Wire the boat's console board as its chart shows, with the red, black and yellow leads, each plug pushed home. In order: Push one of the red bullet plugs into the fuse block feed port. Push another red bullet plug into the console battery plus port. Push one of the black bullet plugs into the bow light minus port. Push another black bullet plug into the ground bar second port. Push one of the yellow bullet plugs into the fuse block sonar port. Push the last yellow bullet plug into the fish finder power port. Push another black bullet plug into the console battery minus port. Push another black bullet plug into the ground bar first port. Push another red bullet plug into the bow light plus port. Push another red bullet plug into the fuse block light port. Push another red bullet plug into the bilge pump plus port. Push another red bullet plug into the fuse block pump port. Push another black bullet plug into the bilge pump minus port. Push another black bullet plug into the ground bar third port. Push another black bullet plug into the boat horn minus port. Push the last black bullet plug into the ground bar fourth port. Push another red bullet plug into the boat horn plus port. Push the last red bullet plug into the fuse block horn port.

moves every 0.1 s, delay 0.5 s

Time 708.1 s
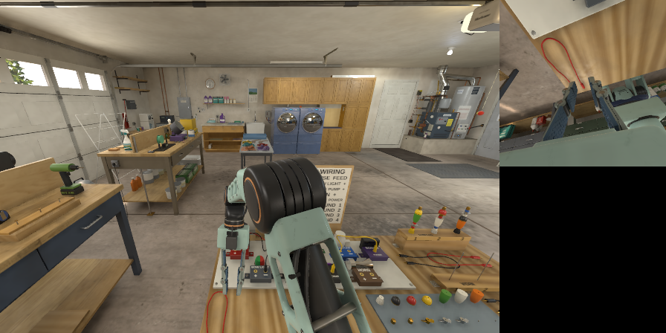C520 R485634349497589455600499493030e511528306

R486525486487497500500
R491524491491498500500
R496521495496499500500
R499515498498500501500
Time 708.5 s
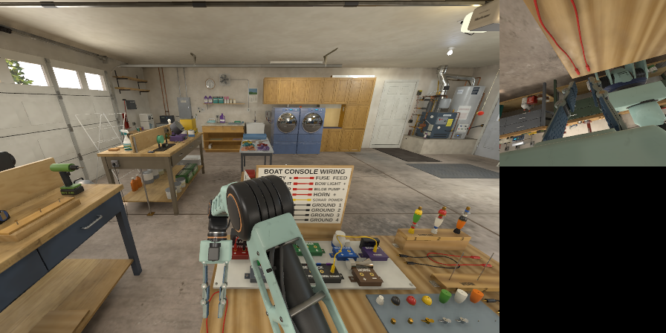C520 R472640337501574433600499501030e504539315

R500509500
hold
R500500500501500500500
hold
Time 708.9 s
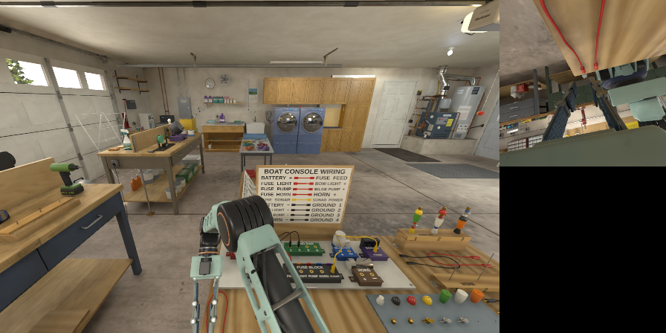C520 R467651331505562421600499505030e498554324

hold
hold
R500501499500500500494
R501502497
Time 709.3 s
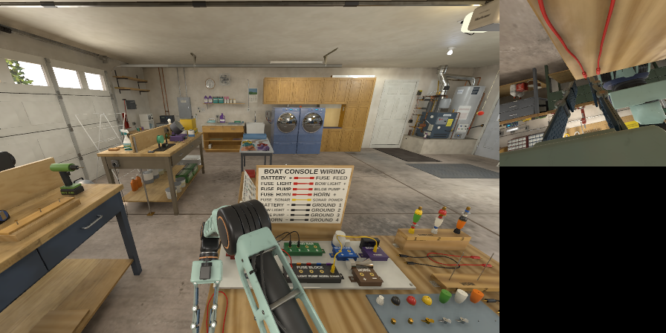C520 R467654331504561421600500505030e497558326

R501503496
R501503495
R501503495
R501502495
R502502495500499500500
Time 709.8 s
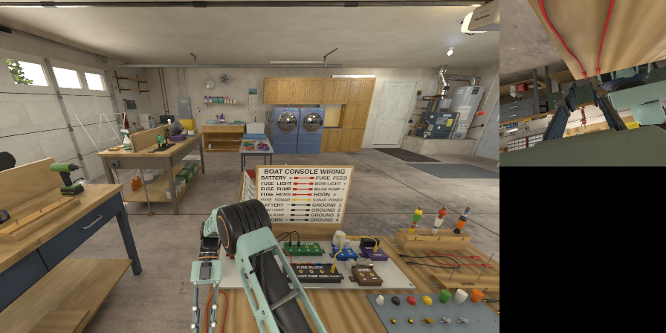C520 R467654331504561421600500505028e497557325

R502503495
R501503496
R501502496
R501502495
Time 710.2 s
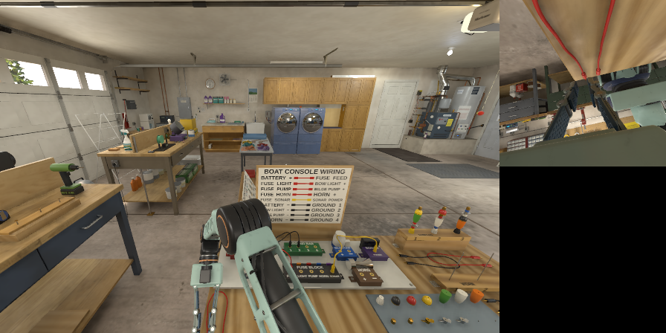C520 R467655329504561421600500505024e497556325

R501503495
R501503495
R501503495501500500500
R501503496
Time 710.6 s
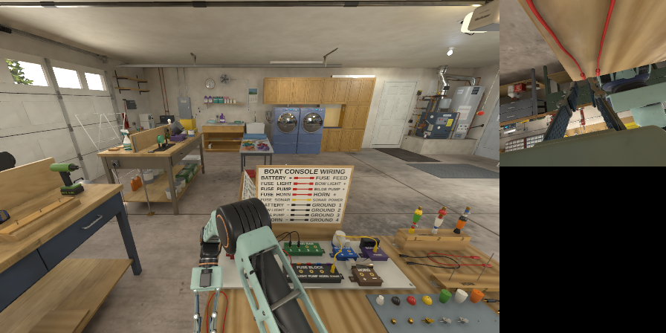C520 R468656327505561421600500506024e497556325

R501503496
R501504496500499500500
R501504496
R501504496
